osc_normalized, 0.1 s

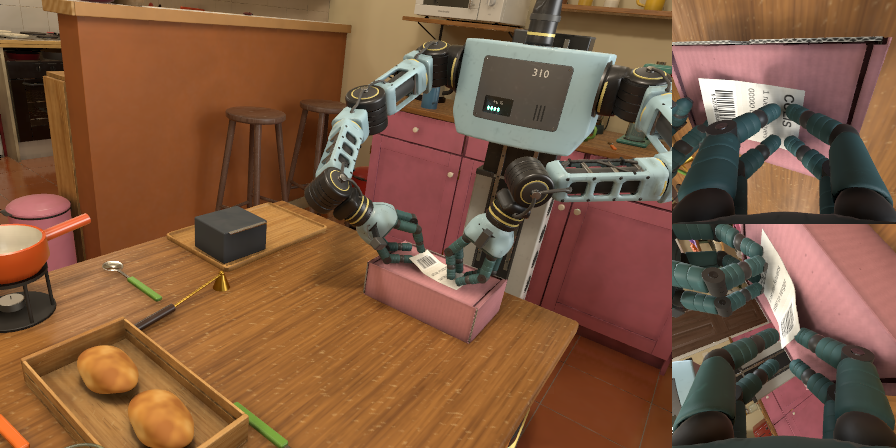R 462 -55 108, -61 59 -53, 23 -51 -83, 14, tips 19 -12 129, 19 18 130, -19 14 130, -19 -13 131. L 469 53 90, -2 -34 -94, 7 94 -34, 4, tips 19 9 130, 19 -11 131, -19 -11 131, -19 8 130. Base. Camera 1305 266 521, -79 -47 -39, -55 83 10

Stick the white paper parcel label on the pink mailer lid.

[-0.002, 0.002, 0.002, 0.000, 0.000, 0.000, 0.48, 0.000, -0.021, 0.001, 0.000, 0.031, 0.000, 0.000, 0.020, -0.002, 0.000, -0.020, 0.000, 0.000, -0.001, -0.003, 0.000, 0.000, 0.000, 0.84, 0.000, 0.000, 0.000, 0.000, 0.000, 0.000, 0.000, 0.000, 0.000, 0.000, 0.000, 0.000, 0.000, 0.000, 0.000]
